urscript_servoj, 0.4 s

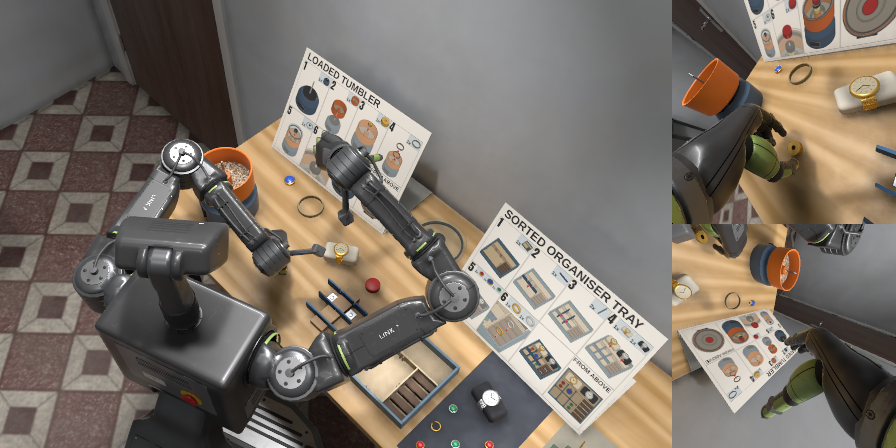R joints 114 43 -73 109 88 -74 -46, 497 -115 359, 82 -17 -55, -1 95 -31, 96, tips 15 -12 123, 21 106 124, 4 106 125, -13 107 122, -28 104 102. L joints 95 6 -101 120 67 -110 146, 364 6 46, 3 0 -100, -83 -56 -3, 25, tips 15 -19 124, 15 -74 125, 6 -43 74, -10 -40 66, -22 -39 59. Torso joints 318. Base. Camera -410 -533 1522, 51 26 -82, 44 -90 -1
servoj([1.9918, 0.7568, -1.2696, 1.8979, 1.5342, -1.2937, -0.7968]) # right
rq_move(0) # right
set_thumb([0.015, -0.012, 0.123]) # right
set_index([0.021, 0.106, 0.124]) # right
set_middle([0.004, 0.106, 0.125]) # right
set_ring([-0.013, 0.107, 0.122]) # right
set_little([-0.028, 0.104, 0.102]) # right
servoj([1.6523, 0.1038, -1.7675, 2.0916, 1.1657, -1.9272, 2.5488]) # left
rq_move(188) # left
set_thumb([0.015, -0.019, 0.124]) # left
set_index([0.015, -0.074, 0.125]) # left
set_middle([0.006, -0.043, 0.074]) # left
set_ring([-0.010, -0.040, 0.066]) # left
set_little([-0.022, -0.039, 0.059]) # left
set_torso([0.318])
set_base([0.000, 0.000, 0.0000])

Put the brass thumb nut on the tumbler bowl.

servoj([1.9921, 0.7558, -1.2694, 1.8966, 1.5347, -1.2941, -0.7973]) # right
servoj([1.6703, 0.0872, -1.7883, 2.0779, 1.1863, -1.9187, 2.5649]) # left
rq_move(189) # left
set_little([-0.021, -0.039, 0.059]) # left
set_base([0.000, 0.000, 0.0005])
